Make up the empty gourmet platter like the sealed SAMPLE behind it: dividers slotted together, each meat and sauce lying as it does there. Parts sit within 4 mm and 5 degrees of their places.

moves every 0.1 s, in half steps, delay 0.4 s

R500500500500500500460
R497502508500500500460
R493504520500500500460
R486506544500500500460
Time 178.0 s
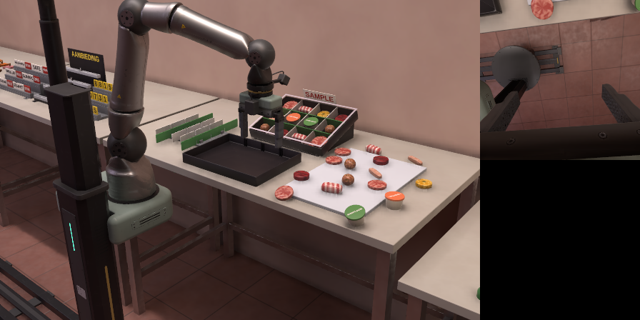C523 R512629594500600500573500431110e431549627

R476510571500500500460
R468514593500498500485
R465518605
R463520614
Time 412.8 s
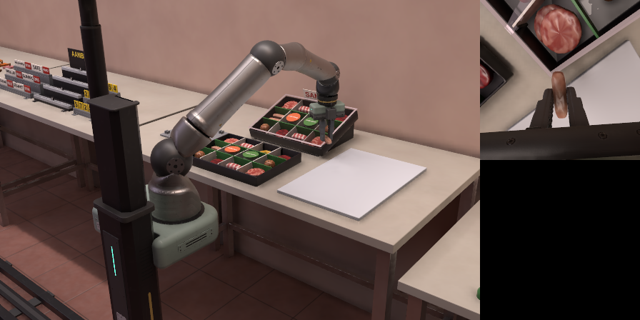C523 R568667695500600500597500526017e517579627

R384500518500476500500
R385500521500476500500
R385500521499476502500
R385500521499476502500
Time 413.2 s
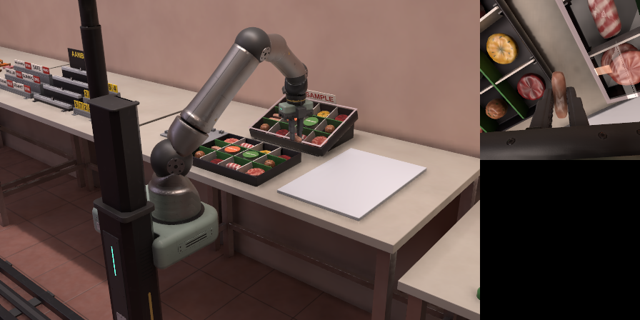C523 R543667699501600500591499542017e507570626

R383500520502476501500
R382500522502478501500
R382500522499482502500
R385506521499484502500e477498525
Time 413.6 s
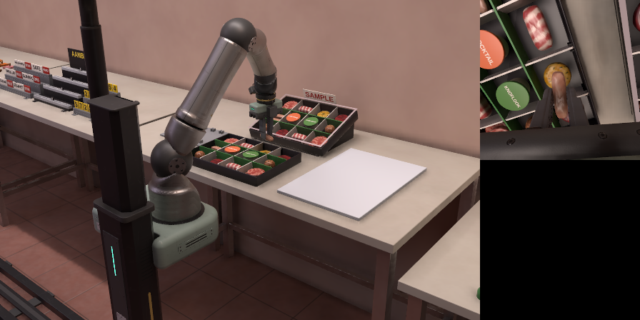C523 R517668704501600500581500558017e498564628

R394514518500486500500e480502528
R415520513500490500500
R447524509500494500500
R477520505
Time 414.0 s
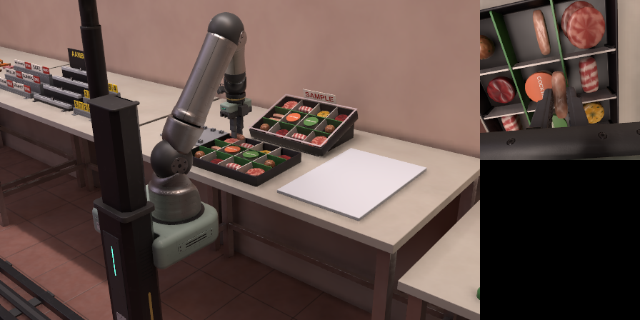C523 R491668709500600500571500571017e489561632

R493510503
hold
R501500498
hold
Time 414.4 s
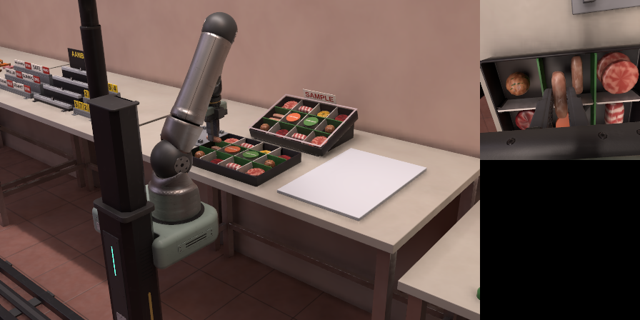C523 R473672712501600500565500576017e486562638

R500506500
R500520500500498500500
R500532500
R500542500
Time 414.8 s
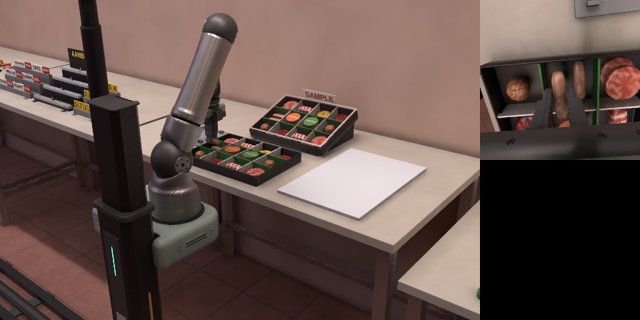C523 R472673712500600500565500576017e486563639

R500542500
R499532502
R500518500
hold
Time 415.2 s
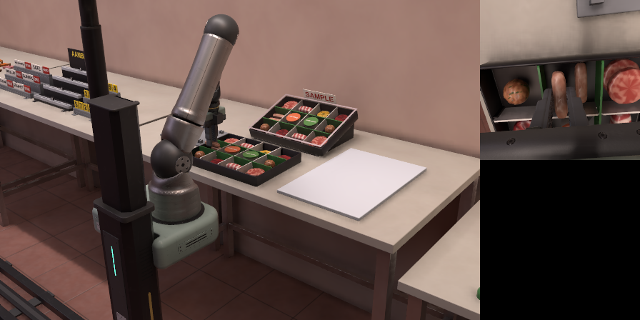C523 R472677712500600500564500577017e487564641

hold
hold
R500500500500500500510
R500500500500500500504
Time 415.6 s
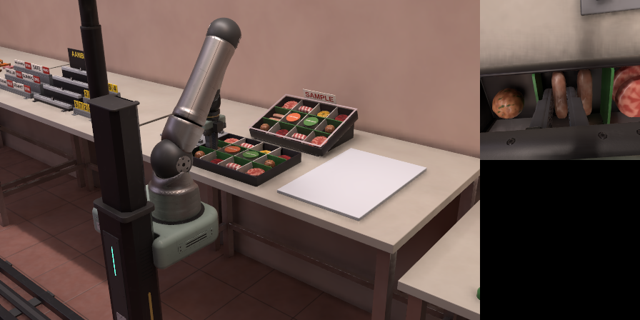C523 R472684712500600500564500577017e488567645

R500496500
R498484499
R500468500
R500448500
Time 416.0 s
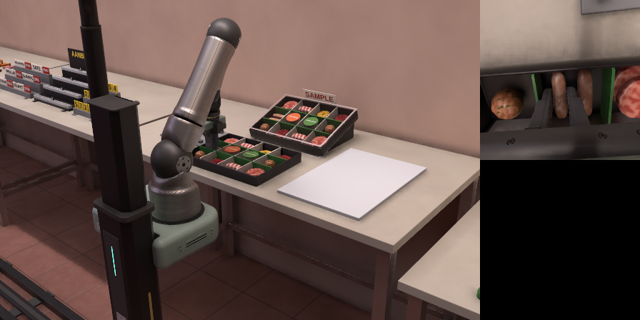C523 R472684712500600500564500577027e488567645

R500440500
R500452500
R500472500
R500488500
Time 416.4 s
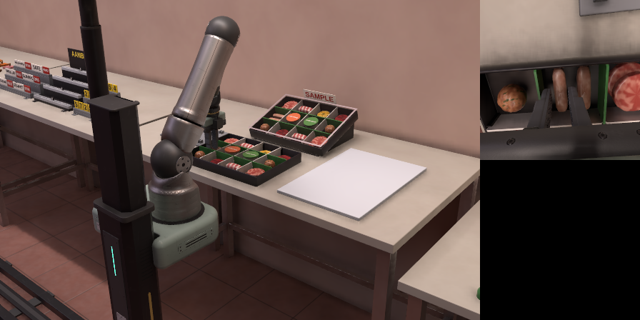C523 R472679712500600500564500577021e487565643

hold
hold
hold
R491492499500500500540
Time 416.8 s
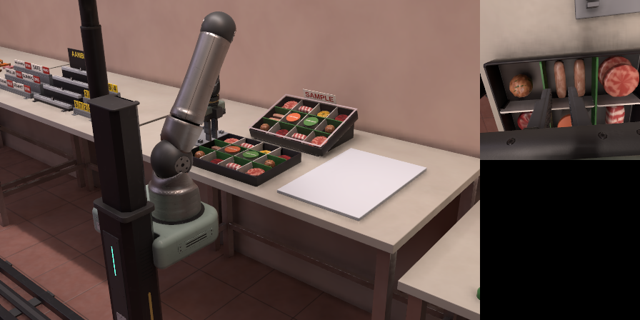C523 R472670712500600500564500577021e485561637

R480480498500500500540
R461462492500500500540
R446444489500500500540
R430430487500500500540
R423422487499500502515e457474467
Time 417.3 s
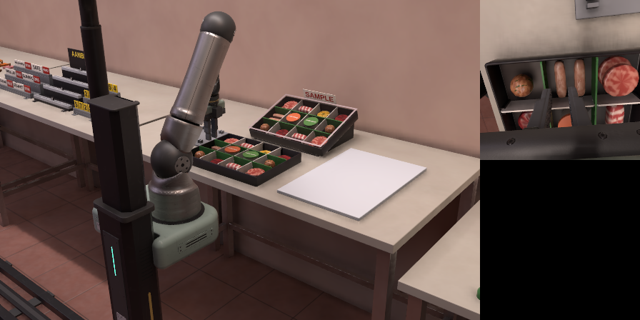C523 R471669712500600500564500577026e484561637

R420420485e457478467
R420420485
R426428487
R439440489
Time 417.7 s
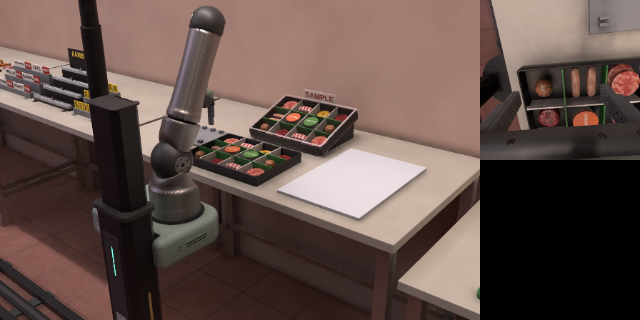C523 R460658710500600500564499577106e476556632

R457458492
R473474496
R488488499
hold
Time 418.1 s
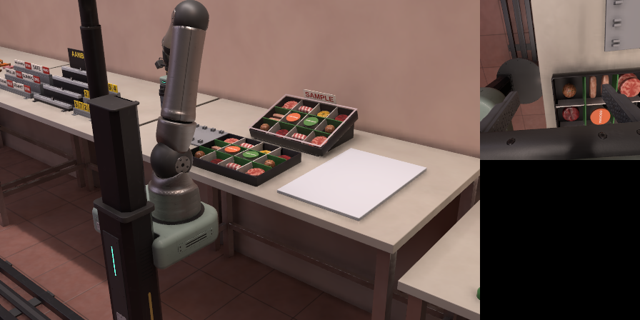C523 R443641707500600500564500577110e466551625

hold
hold
R511506495500500500460
R521514488500500500460
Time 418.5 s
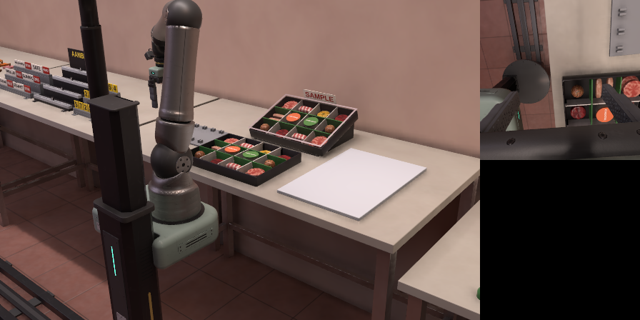C523 R436634705500600500564500577110e463550623

R541526477500500500460
R558538467500500500469
R573548456
R582554450
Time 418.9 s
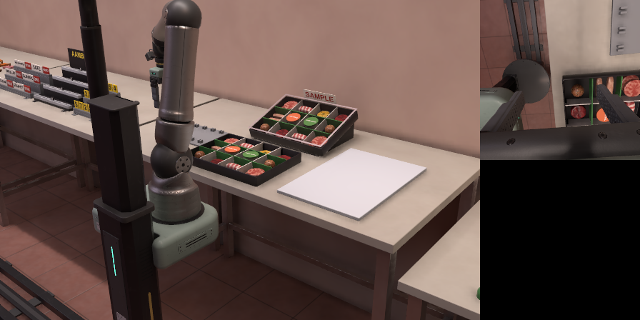C523 R437635705500600500564500577081e462550622

R587556449
R587558449500502500500
R586558448
R586556448
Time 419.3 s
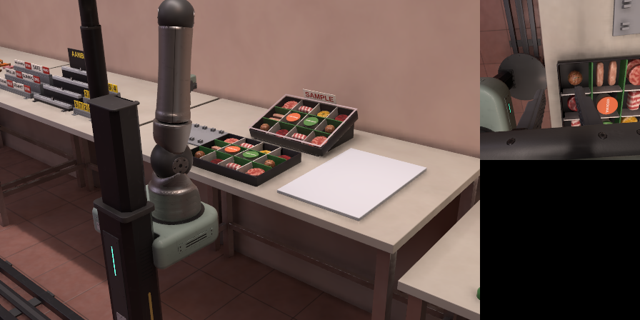C523 R451644697500600500564500577038e459548615

R586556451
R584558451500502497500
R576554456
R561546462
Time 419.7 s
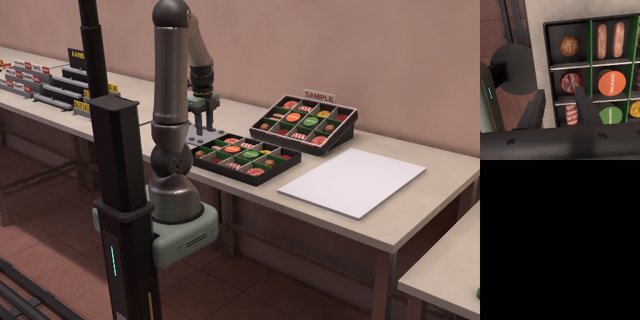C523 R470657685499600500565501576038e456548611

R540536475500500500500
R521524488e533506502
R509512494
hold
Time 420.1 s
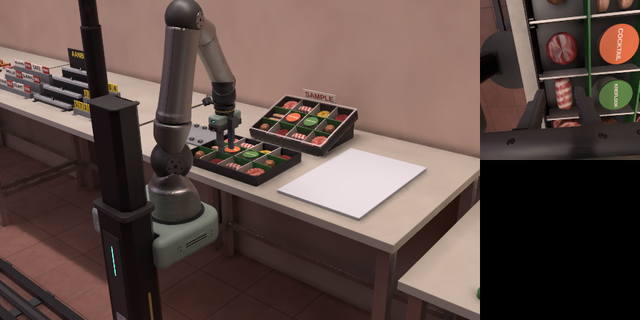C523 R487669675500600500566500576038e464549612

hold
R499500502
hold
hold
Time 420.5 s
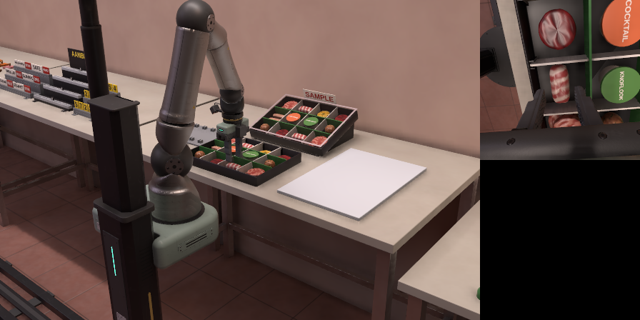C523 R492674672500600500565500576038e471550613

hold
R502504501
R502510501500498500500
R502512501
R500510500
R500510500
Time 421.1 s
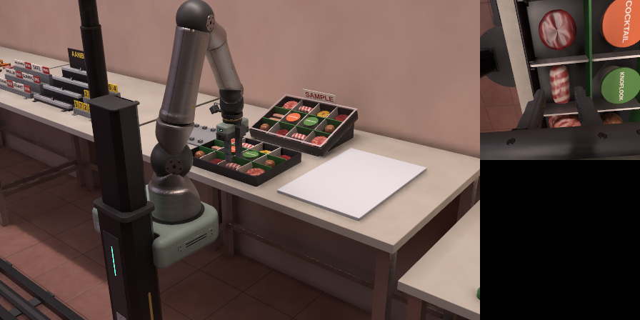C523 R492674672500600500565500576038e471550613

R500512500
R500512500
R500512500
R500512500
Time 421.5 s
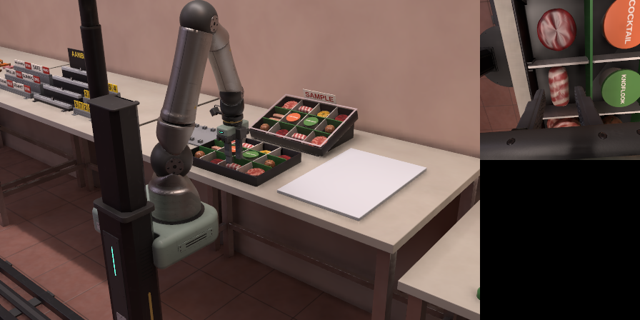C523 R492676673500600500565500576038e474551614

R500510500
R500510500
R500510500
R500510500
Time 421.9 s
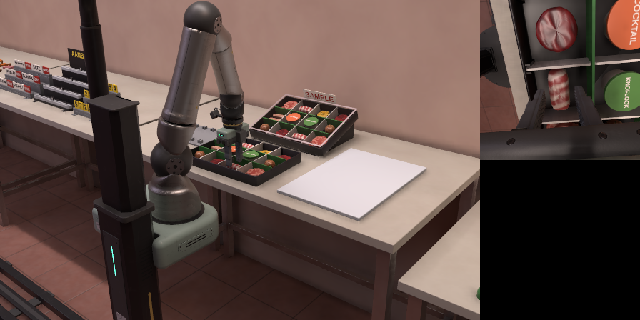C523 R492678673500600500565500576038e476552615

R500510500
R500510500
R500510500
R500508500
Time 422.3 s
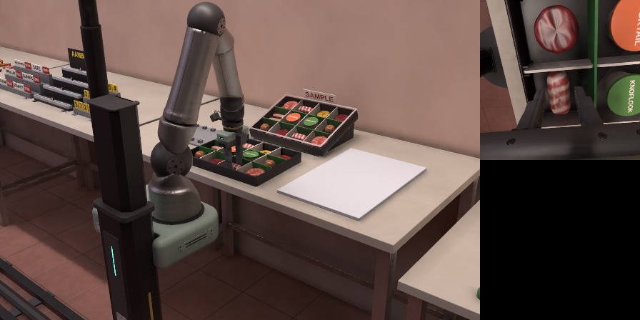C523 R492681673500600500565500576038e478552616

R500508500
hold
hold
R500500500500500500497
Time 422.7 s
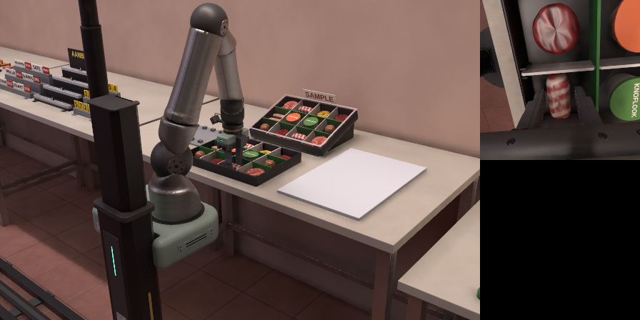C523 R492683673500600500565500576038e480553618

hold
R500500500500500500497
hold
R500500500500500500497
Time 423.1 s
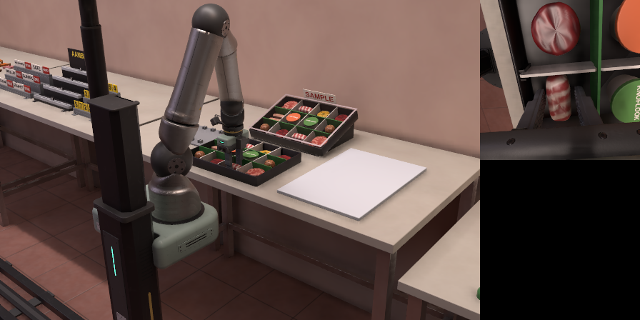C523 R492684673500600500565500576038e481554618

hold
R500500500500500500497
hold
hold
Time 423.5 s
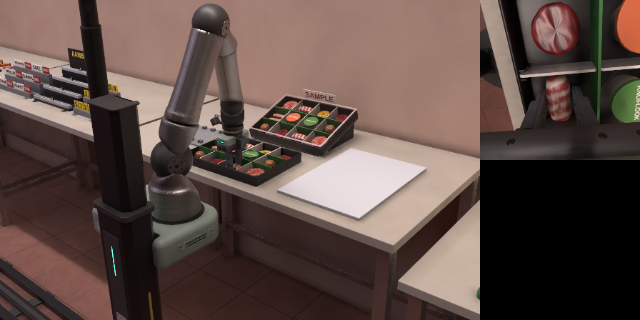C523 R492684673500600500565500576032e481554618

R500498500
R500496500500500500497
R503496500500500500496
R504498501500500500509
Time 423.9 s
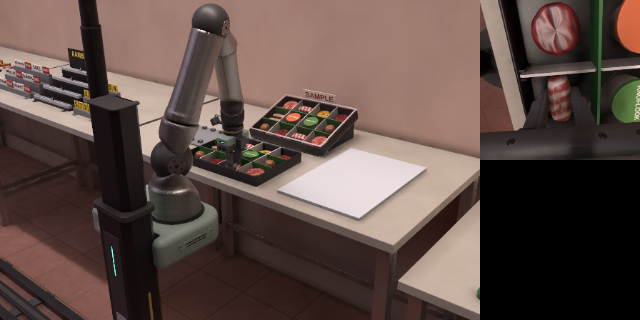C523 R492684673500600500565500576027e481554618

R505500503500500500497
R503502502
R500504500
hold
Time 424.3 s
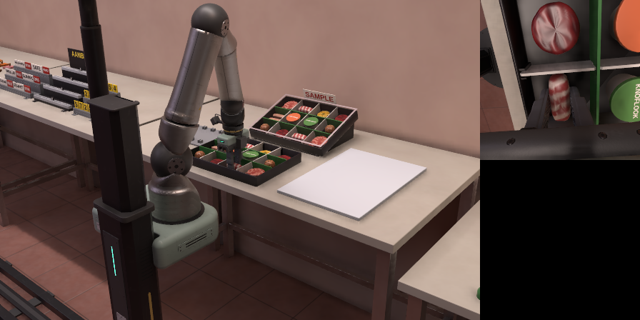C523 R492683673500600500565500576025e480553618

R500500500
hold
hold
hold
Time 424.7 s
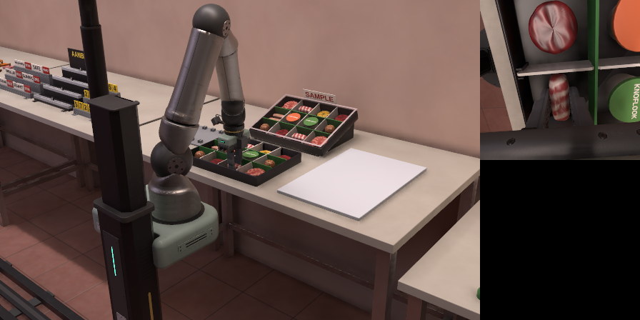C523 R493684673500600500565500576024e481554618

R500500500500500500517
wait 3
R500496500
R500486500
R500472500
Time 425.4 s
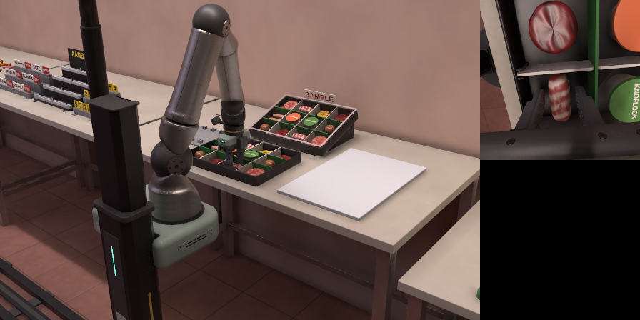C523 R493684673500600500565500576041e481554618

R500454500
R500442500
R500450500
R500468500
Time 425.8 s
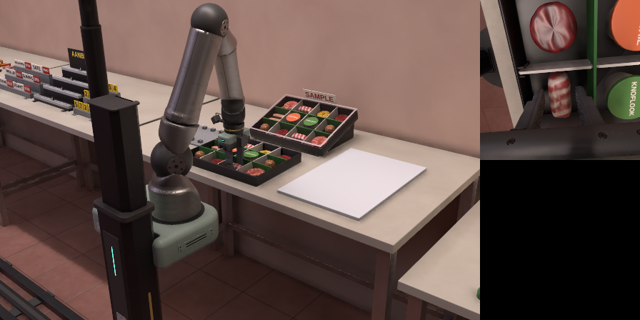C523 R493682673500600500565500576041e480553618

R500484500
hold
hold
R499500502500500500540
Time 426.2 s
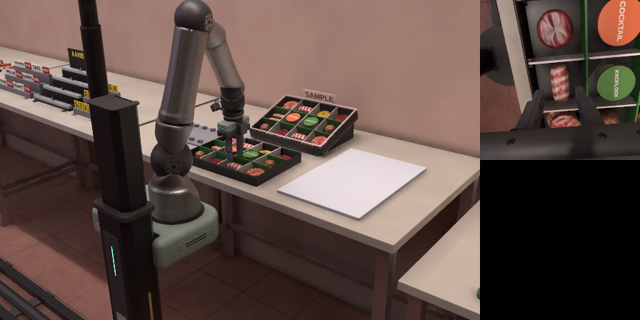C523 R493671673500600500565500576041e470550612

R488494506500500500540
R474484516500500500540
R450468529500500500540
R427454541
R411446550
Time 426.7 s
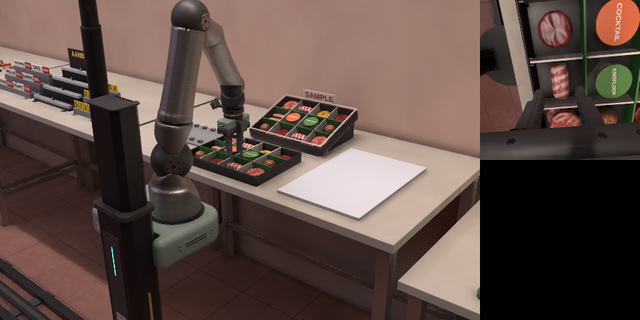C523 R493670673500600500565500576041e468549611

R405442555
R402438558
R401438557
R401438557
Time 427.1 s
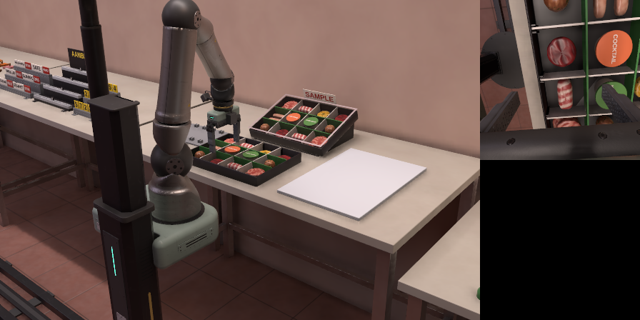C523 R482663679500600500565500576110e461548611

R402440555
R409444553
R420452547e535512544
R442464533
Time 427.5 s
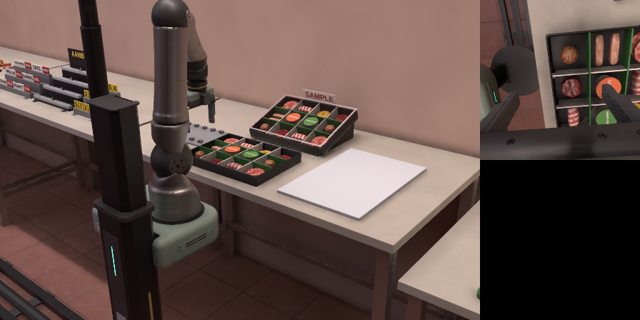C523 R461650691500600500565500576110e456548612

R466478520
R483490510
hold
hold
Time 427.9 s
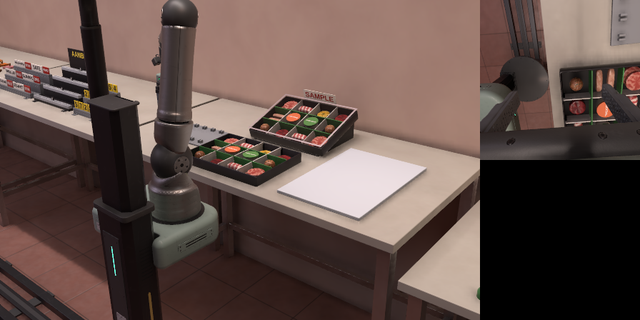C523 R441637703500600500565500576110e462549620

hold
hold
hold
hold
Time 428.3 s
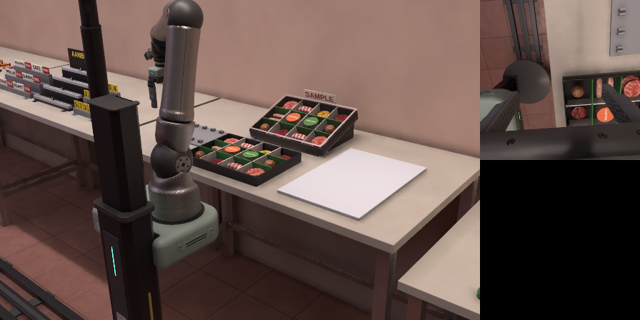C523 R436634706500600500565500576110e463550623

hold
hold
hold
hold
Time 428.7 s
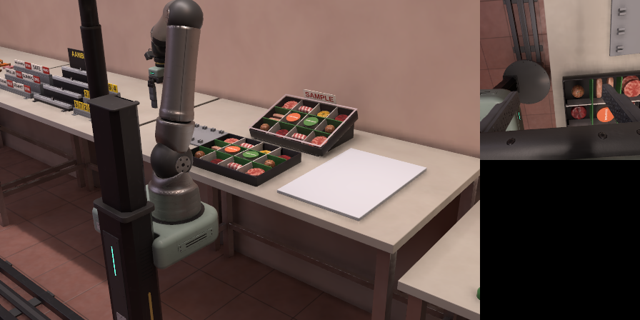C523 R436634705500600500565500576110e463550623

hold
hold
hold
hold
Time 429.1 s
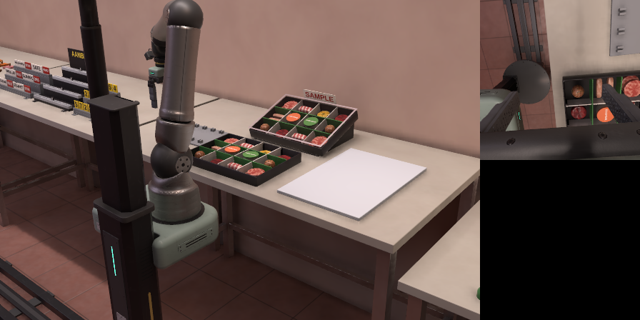C523 R436634705500600500565500576110e463550623

done
